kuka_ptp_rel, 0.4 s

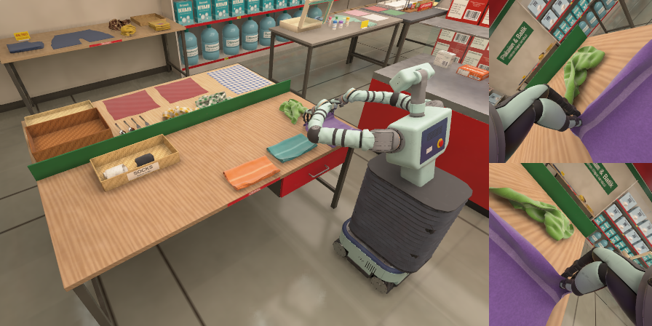R joints 83 44 -56 93 62 -91 91, 679 -97 808, 14 0 -99, 99 1 14, 0, tips 13 32 105, 18 43 106, 1 42 105. L joints 84 50 -60 95 64 -86 92, 678 129 807, 14 0 -99, -99 -1 -14, 0, tips 13 -30 106, 18 -42 106, 1 -42 106. Torso joints 111. Base. Camera -421 1405 1814, 63 -44 -64, -58 -82 0

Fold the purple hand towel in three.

R: PTP_REL {A1 -1.59, A2 3.54, A3 0.98, A4 11.58, A5 -2.24, A6 -5.91, A7 7.86}
R: SET_thumb({thumb_x -0.4, thumb_y 1.3, thumb_z 0.3})
R: SET_middle({middle_x 0.3, middle_y -1.3, middle_z 0.5})
L: PTP_REL {A1 -1.27, A2 4.00, A3 1.07, A4 11.60, A5 -2.78, A6 -5.60, A7 8.17}
